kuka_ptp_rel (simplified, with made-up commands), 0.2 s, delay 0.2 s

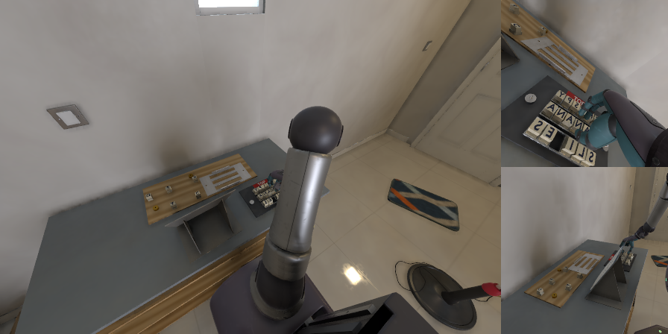R joints 48 34 -5 115 -94 -36 52, 420 -274 835, 8 3 -100, 100 2 8, 26, tips 15 26 124, 24 67 125, 7 67 126, -10 41 63, -22 39 56. Torso joints 628. Base. Head -31 44. Camera 12 110 1517, 61 -36 -70, -51 -86 0

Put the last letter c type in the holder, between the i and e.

PTP_REL {A1 -7.78, A2 -0.87, A3 1.31, A4 -0.69, A5 -4.62, A6 5.90, A7 12.21}
GRIP(25.5)
SET_ring({ring_x 0.0, ring_y 0.1, ring_z 1.5})
